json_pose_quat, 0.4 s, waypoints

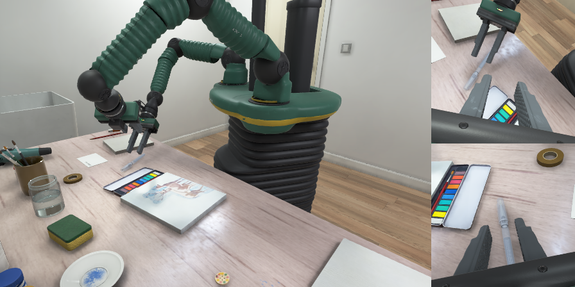R 517 -39 52, 38 67 -64, 87 -49 0, 36. L 502 134 196, -20 -74 -64, -97 26 0, 36. Base. Camera 431 977 458, -22 -90 -36, -97 24 0
{"right": {"position": [0.517, -0.039, 0.052], "rotation": [0.214, -0.783, -0.456, -0.366], "gripper": 0.036}, "left": {"position": [0.502, 0.134, 0.196], "rotation": [0.337, 0.553, -0.718, 0.256], "gripper": 0.036}, "base": [0.000, 0.000, 0.000]}

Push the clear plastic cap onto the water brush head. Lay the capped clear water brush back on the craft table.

{"right": {"position": [0.506, -0.059, 0.129], "rotation": [0.215, -0.783, -0.456, -0.365]}, "left": {"rotation": [0.336, 0.553, -0.718, 0.256]}}
